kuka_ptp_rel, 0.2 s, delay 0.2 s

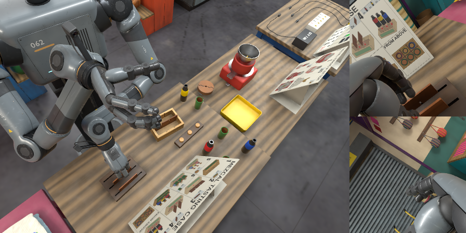R joints 43 10 -37 126 -23 -73 136, 539 52 651, 60 79 14, 80 -61 0, 96, tips 17 -13 122, 29 106 123, 6 107 125, -18 107 121. L joints 28 19 -74 103 -10 -87 86, 453 -63 111, 7 -1 -100, -100 -7 -7, 19, tips 16 -29 123, 25 -65 124, 6 -65 124, -13 -41 66. Torso joints 817. Camera 748 -97 979, -35 38 -86, 63 78 8

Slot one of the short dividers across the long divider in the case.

R: PTP_REL {A1 -0.14, A2 0.12, A3 0.15, A4 0.13, A5 0.13, A6 0.09, A7 -0.04}
L: PTP_REL {A1 0.08, A2 -0.18, A3 -0.02, A4 -0.22, A5 0.03, A6 -0.03, A7 -0.01}
L: GRIP(19.4)
